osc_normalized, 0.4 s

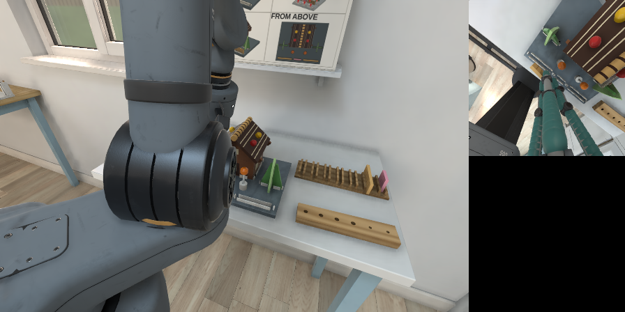R 436 24 938, 2 20 -98, 99 -14 0, 15. Base. Camera 48 -207 1248, 77 29 -56, 36 -93 1

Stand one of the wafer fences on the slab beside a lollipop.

[0.009, 0.183, -0.276, -0.005, -0.001, 0.172, 0.83, 0.000, 0.000, 0.000]
